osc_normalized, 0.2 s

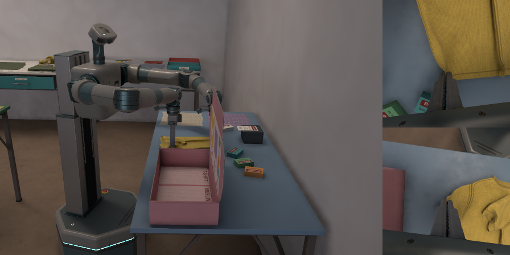R 540 -160 64, 2 -6 -100, -27 96 -7, 2. L 750 -28 36, 12 -3 -99, -28 96 -6, 3. Base. Camera 1037 -1705 752, -24 91 -34, 97 26 3

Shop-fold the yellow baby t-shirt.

[-0.027, 0.081, 0.069, -0.058, -0.018, 0.001, 0.94, -0.009, 0.030, 0.035, -0.054, -0.020, -0.007, 1.00, 0.000, 0.000, 0.000]
